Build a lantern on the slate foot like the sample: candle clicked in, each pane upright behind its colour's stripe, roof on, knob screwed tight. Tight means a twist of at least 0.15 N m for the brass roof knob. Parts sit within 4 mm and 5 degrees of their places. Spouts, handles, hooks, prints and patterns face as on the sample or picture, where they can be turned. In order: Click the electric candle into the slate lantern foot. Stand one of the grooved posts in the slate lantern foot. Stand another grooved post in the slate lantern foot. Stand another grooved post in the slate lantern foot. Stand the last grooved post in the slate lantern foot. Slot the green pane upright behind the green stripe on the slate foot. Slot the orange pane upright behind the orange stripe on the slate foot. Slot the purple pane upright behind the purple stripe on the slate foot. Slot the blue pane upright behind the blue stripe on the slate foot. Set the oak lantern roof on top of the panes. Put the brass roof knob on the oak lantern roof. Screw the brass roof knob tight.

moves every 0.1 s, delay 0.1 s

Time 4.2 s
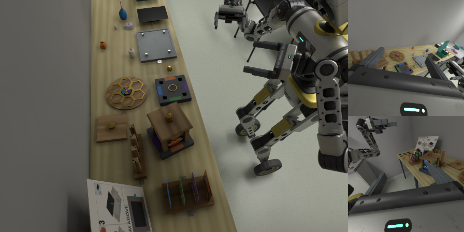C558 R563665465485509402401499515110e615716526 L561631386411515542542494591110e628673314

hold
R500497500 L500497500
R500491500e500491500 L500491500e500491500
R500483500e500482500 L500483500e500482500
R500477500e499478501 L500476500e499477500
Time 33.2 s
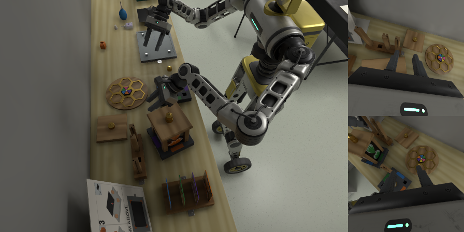C558 R472683455464571439414500551054e538690520 L472688371429568485480500598036e560647323

L490505446500500502500e525498485
L489508447499500502500e521501489
L490512448499500502500e517502492
L490515449500500502500e513501494
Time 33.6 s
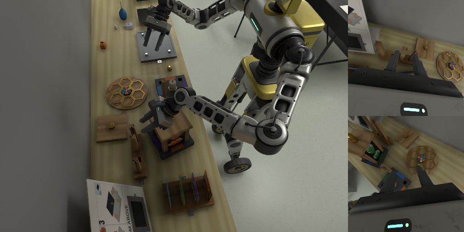C558 R472683455464571439414500551054e538690520 L467691347427566486481500598036e570647318

L490519452500500502500
L488524456
L488529468
L488531484500501501500
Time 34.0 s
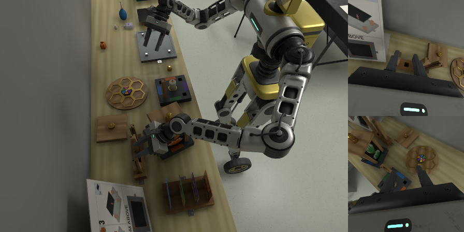C558 R472683455464571439414499551054e538690520 L462700327425565486481500598036e570649318

L491528495
L496522499
L499513500
hold
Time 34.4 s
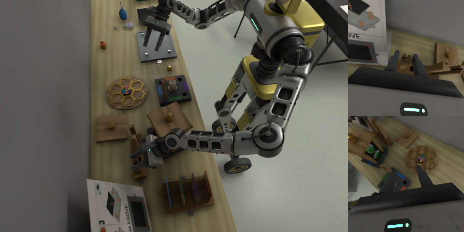C558 R472683455464571439414499551054e538690520 L459711324425564486482500598036e568654320

hold
hold
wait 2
L500500500500500500464
hold
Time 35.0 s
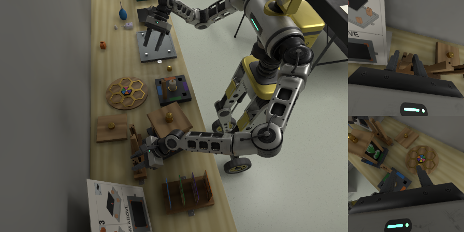C558 R472683455464571439414500551054e538690520 L459711325425564486482500598034e568654320

hold
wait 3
L500496500
L500489500
L500476501
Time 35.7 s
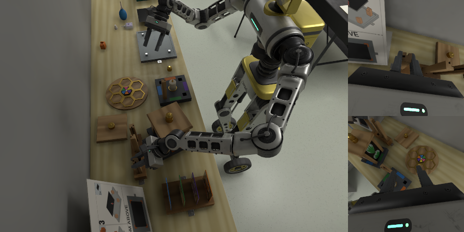C558 R472683455464571439414500551054e538690520 L459710325425564486482500598020e568653320

L501462502e505482494
L503453507e505479494
L505451516
L507453523
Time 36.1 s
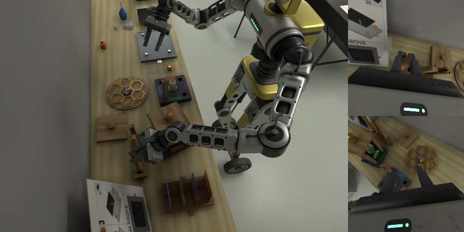C558 R472683455464571439414500551054e538690520 L460693327425564486482500598020e570646317

L508454526
L509455528500499500500
L509455529
Re500501500 L508455529e494483502
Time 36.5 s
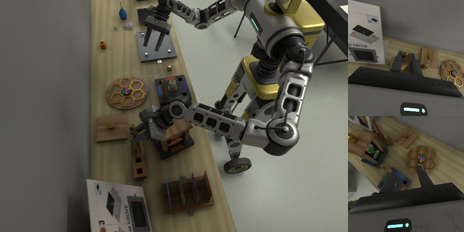C558 R472683455464571439414500551054e538690520 L464673338425564485481500598020e571640317

L508455529e492481504
L510457531
L511461534
L512467539
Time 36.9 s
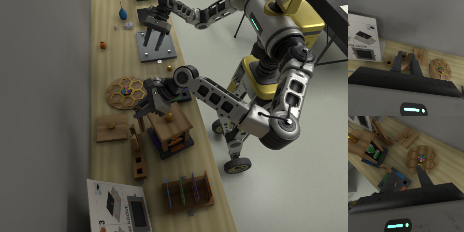C558 R472683455464571439414499551054e538690520 L468654352425564486481500598020e566632319

L513473543
L515481547
L516489550e479485517
L516495551
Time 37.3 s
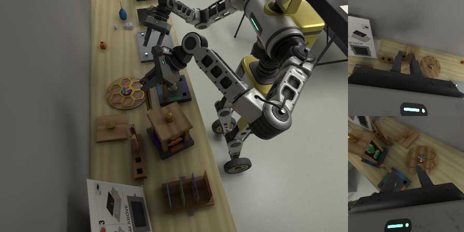C558 R472683455464571439414500551054e538690520 L475644371425564485481500598020e558626325

L516498551
L516500551
L516501551
L516501552500499500500
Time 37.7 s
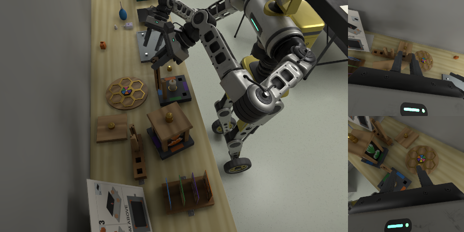C558 R472683455464571439414500551054e538690520 L483643393425564485481500598020e547622337

L516502551
L516507550e477490540
L516514549e481487542
L515522546e485486541
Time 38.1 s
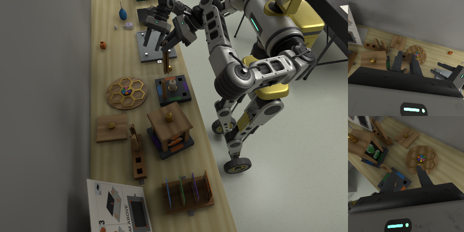C558 R472683455464571439414499551054e538690520 L490645415425564484480500598020e537617355

L513530542e489487539
L512537536e489498537
L511541532e487512535
L510544529e487521533
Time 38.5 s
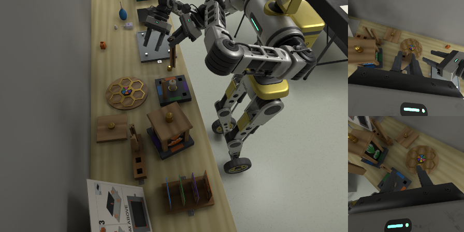C558 R472683455464571439414499551054e538690520 L496659433425564484480500598020e532616372

L509545528e489524533
L509545528e492524535
L509544529
L509544528
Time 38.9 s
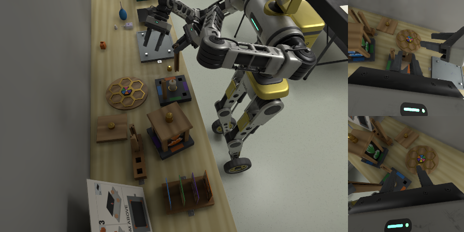C558 R472683455464571440414499551054e538690520 L501681447425564484480500598020e529627387

L509542526
L507535520500500500500
L504526512
L502515505
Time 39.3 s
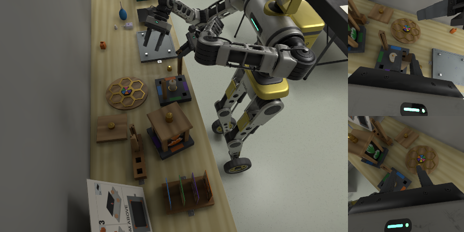C558 R472683455464571439414500551054e538690520 L504696455425564484479500598020e529637398

L501506501
hold
hold
hold
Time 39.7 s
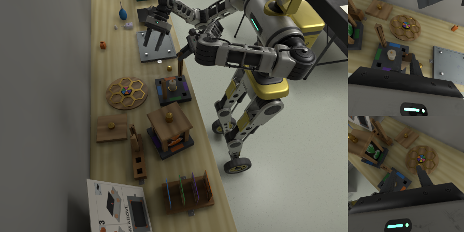C558 R472683455464571439414500551054e538690520 L504698455425564484480500598020e529638398

hold
L500505500
L500510500
L500515500
L500517500499500499500
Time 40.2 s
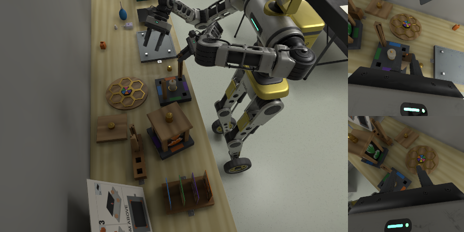C558 R472683455464571439414500551054e538690520 L504702455425564484480500598020e529640399

L500515500
L500509500
L500507500
L500506500
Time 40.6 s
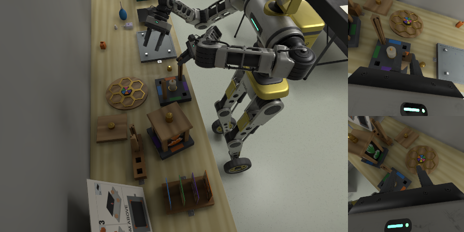C558 R472683455464571439414499551054e538690520 L504707456425564484480501598020e530643400

L500504500
hold
hold
L500507499
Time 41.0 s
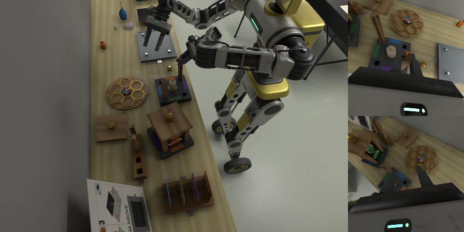C558 R472683455464571439414499551054e538690520 L504708456425564484480501598020e530643400

L500512499
L499515499
L498514499
L498509499
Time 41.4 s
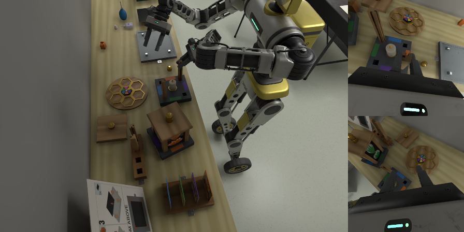C558 R472683455463571439414499551054e538690520 L504711456425564484480501598020e530646401

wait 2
R499501500
L498506499
L499503499
hold
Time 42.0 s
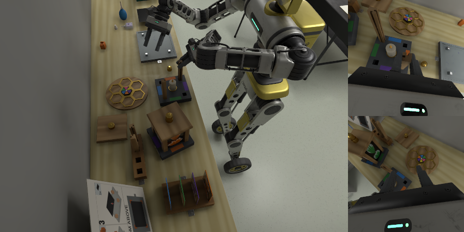C558 R472683455463571439414499551054e538690520 L504711456425564484480501598020e530646401

hold
hold
hold
L499503499500500500516
hold
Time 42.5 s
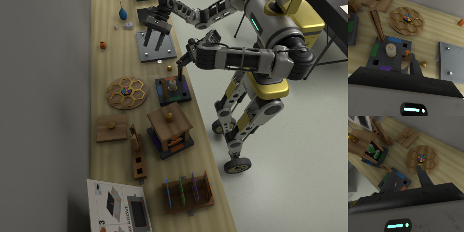C558 R472683455464571439414499551054e538690520 L504711456425564484480501598021e530646401

L499501500
hold
hold
hold
L500499500
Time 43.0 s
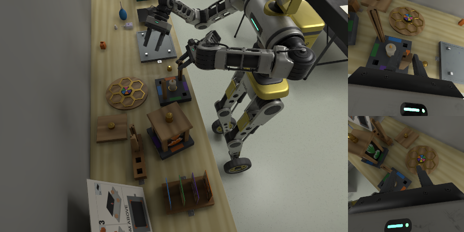C558 R472683455464571439414500551054e538690520 L504712455425564484480501598036e530646401

L500492500
L500484500
L499472499
L498464495500500499500
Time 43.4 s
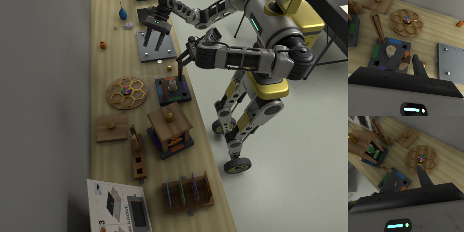C558 R472683455464571439414500551054e538690520 L504705455425564484480501598036e529642399

L494470485500500498500e497476480
L489482473501500497500
L483492462501500496500
L480498455501500494500
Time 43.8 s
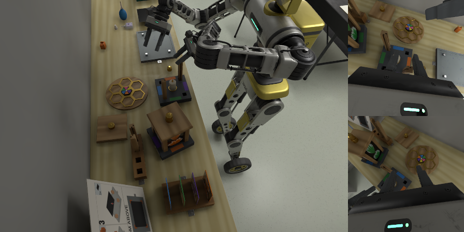C558 R472683455464571439414500551054e538690520 L499696445428568485480501598036e528634386

L480501452501500494500
L480501451501500494500
L480502451501500494500
L480502452502500494500e516492453
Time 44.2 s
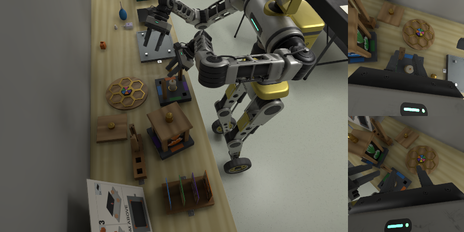C558 R472683455464571439414500551054e538690520 L489696421436575486480501598036e531632363

L480501452502500495500
L479500452501500495500
L479501451501500494500
L480501451501500494500
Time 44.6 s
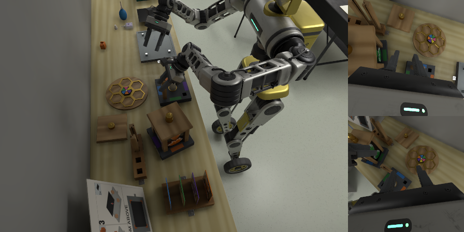C558 R472683455464571439414500551054e538690520 L479697400442581488480501598036e539630346

L480501452501500494500e518496475
L480501452501501494500
L480501452501501495500
L480501452502500495500
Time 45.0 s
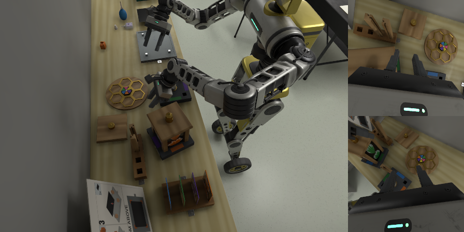C558 R472683455464571439414500551054e538690520 L471697382448585490481501598036e546630336

L480501452502500494500
L480501452501500494500
L481501453501500494500
L482502456501501495500
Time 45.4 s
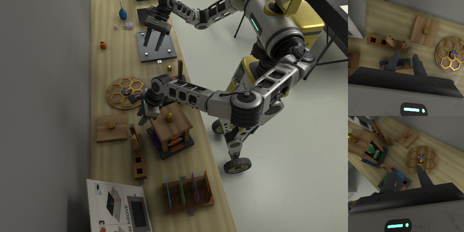C558 R472683455464571439414500551054e538690520 L461697358457590492481500598036e548632333

L485506466500501497500
L489511479500500498500
L491521490
L492529495
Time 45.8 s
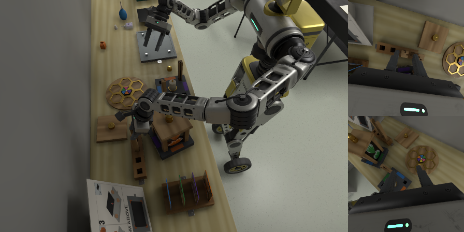C558 R472683455464571439414499551054e538690520 L456703350460591493481500598036e546637335

L495529499
L498523500
L500518500e496507504
L500515500e496504504
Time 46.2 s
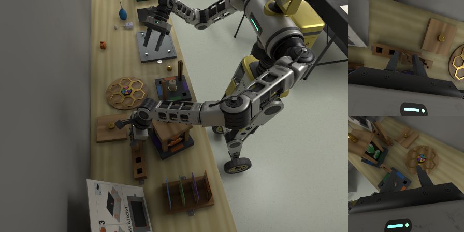C558 R472683455464571439414499551054e538690520 L455713350460591492481500598036e544642338

L500509500
hold
hold
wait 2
L500500500500500500464
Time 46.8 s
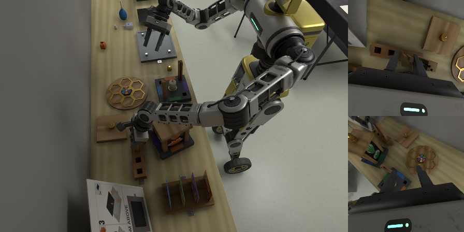C558 R472683455464571439414500551054e538690520 L455716350460591492481500598036e544642338

hold
hold
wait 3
L500496500
L500488500
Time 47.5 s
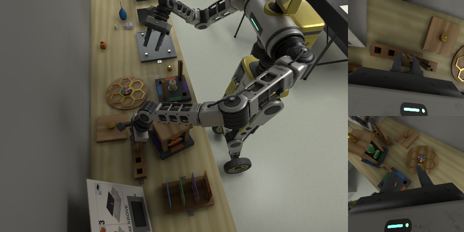C558 R472683455464571439414500551054e538690520 L455716350460591492481500598020e544642338

L500475500
L500461500
L500451500
L500447500
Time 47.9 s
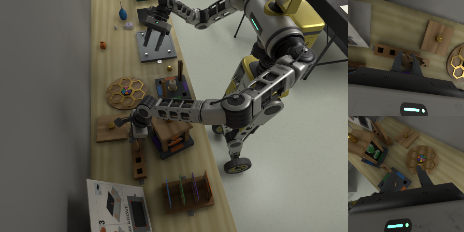C558 R472683455464571439414500551054e538690520 L455703350460591492481500598020e545635336

L500446500
L501445501
L504447506
L509450514
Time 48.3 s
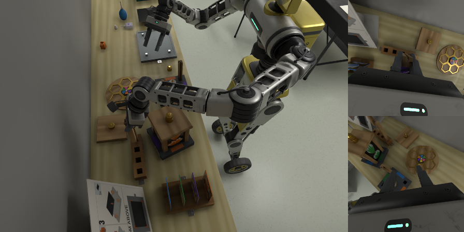C558 R472683455464571439414500551054e538690520 L455679350460591492481500598020e547625335

L516459524
L522471534e509479499
L527483541
L529493544
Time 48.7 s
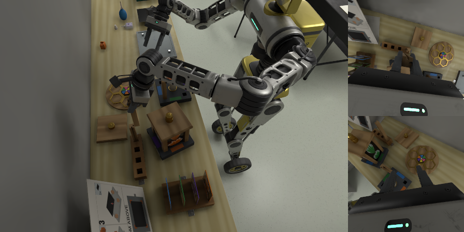C558 R472683455464571439414500551054e538690520 L463663362459591492481500598020e551616335

L530499545
L530501546
L530501546500499499500
L530501546
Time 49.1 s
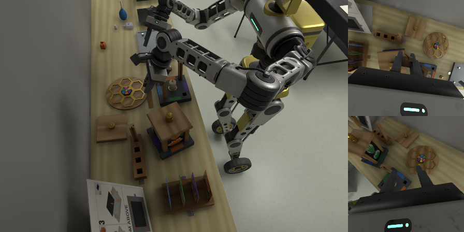C558 R472683455464571439414500551054e538690520 L477662382460591492481500598020e551612337

L530504545e493489514
L530509544e491490517
L528516543
L526523541
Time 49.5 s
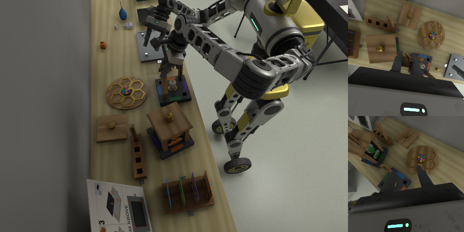C558 R472683455464571439414500551054e538690520 L491665401460591491480501598020e547609344

L524531537
L522537533
L520541530
L519542528500499500500
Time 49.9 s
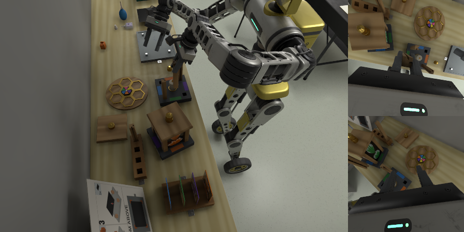C558 R472683455464571439414499551054e538690520 L501679416460591492480500598020e539613354

L518542527e481517529
L517540526e483518529
L514534520e487518524
L508525511e492515515
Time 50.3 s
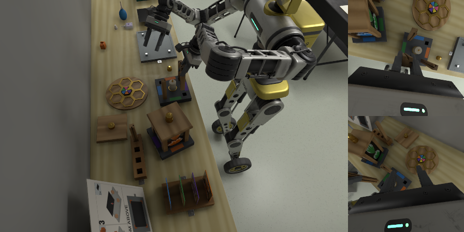C558 R472683455464571439414499551054e538690520 L509697428460591491479501598020e532620367

L503515505e496509507
Le499503502
L500501500
hold
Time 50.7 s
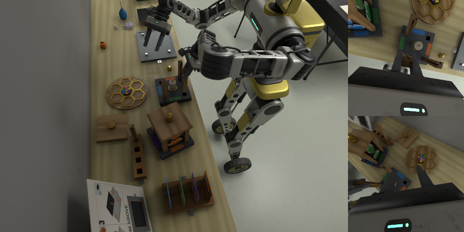C558 R472683455464571439414500551054e538690520 L511703430460591491479500598020e531623369

hold
hold
L500505500
L500511500
L500515500
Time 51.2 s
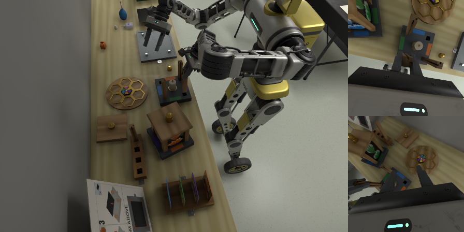C558 R472683455464571439414499551054e538690520 L511704430460591491479500598020e531624369

L500517500501500500500
L501514500
L501510500
L500507500
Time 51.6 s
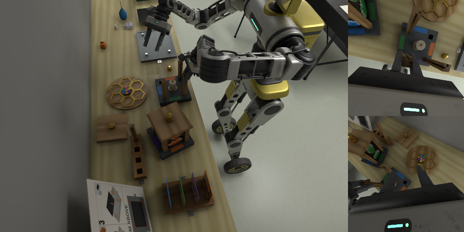C558 R472683455464571439414500551054e538690520 L511711429460591492479500598020e530628369

L500506500
hold
hold
hold
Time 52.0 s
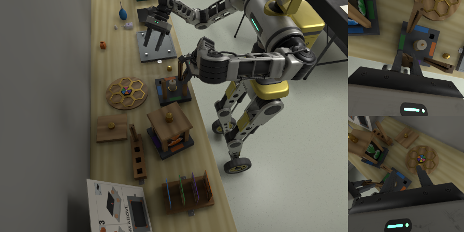C558 R472683455464571439414499551054e538690520 L511712430460591492479500598020e530629370

L500506500
L500509500
L499512500
L499513500
L499512500e499504504
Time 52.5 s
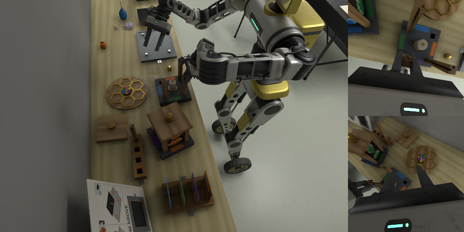C558 R472683455464571439414499551054e538690520 L511715430460591492480500598020e529632370

L499510500
L498511499
hold
hold
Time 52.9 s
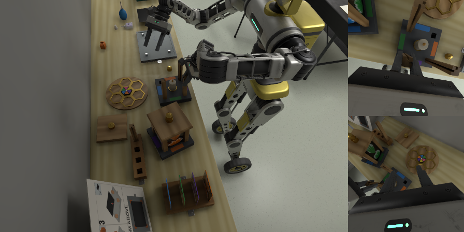C558 R472683455463571439414499551054e538691520 L511716430460591492480500598020e529631371

L499510499500500500500
L499507499
L499504499
hold
hold
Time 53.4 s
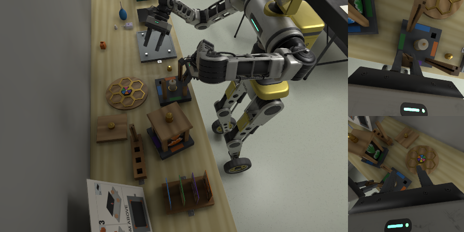C558 R472683455464571439414499551054e537691520 L511716430460591492480500598020e529631371

hold
hold
L499504499500500500516
hold
hold
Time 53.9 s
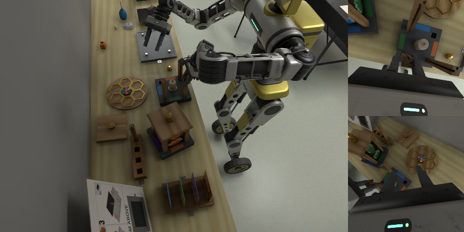C558 R472683455464571439414500551054e537691520 L510717429460591492480500598036e529631371

hold
L501499500
hold
L500496500
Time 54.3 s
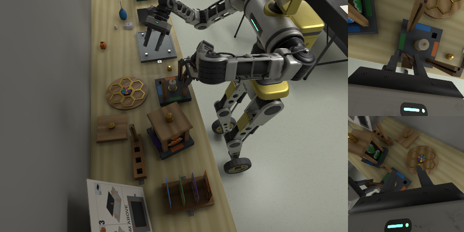C558 R472683455464571439414500551054e537691520 L511717429460591492480500598036e529631371

L500489500
L500476500
L499463500
L497460496
